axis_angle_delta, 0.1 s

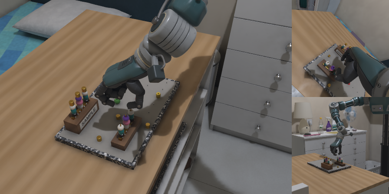R 546 -1 95, 1 5 -100, 95 32 2, 16, tips 17 25 107, 17 68 108, 7 44 74, -10 41 65, -22 39 59. Base. Camera 276 401 571, 33 -66 -68, -90 -45 -1

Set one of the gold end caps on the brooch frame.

position: 1.1 1.7 0.2; rotation: 0.16 0.00 -0.99 9.9; thumb: 0.0 0.0 0.0; index: 0.1 0.0 0.0; middle: 0.0 0.0 0.0; ring: 0.0 0.0 0.1; little: 0.0 0.0 -0.1
base: 0.0 0.0 0.0
